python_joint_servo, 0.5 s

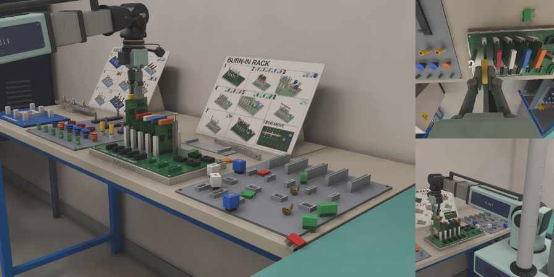R joints -8 98 77 81 0 -98 8, 657 84 169, 0 0 -100, 0 -100 0, 11. Torso joints 679. Base. Camera -149 -1077 390, 67 70 -25, 73 -69 0
arm.servo_j([-0.139, 1.707, 0.077, 0.081, -0.002, -1.703, 0.139])
arm.gripper.move(0.011)
torso.move(0.679)
base.move(0.000, 0.000, 0.000)

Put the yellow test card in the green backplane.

arm.servo_j([-0.138, 1.688, 0.077, 0.081, -0.008, -1.691, 0.129])
arm.gripper.move(0.000)
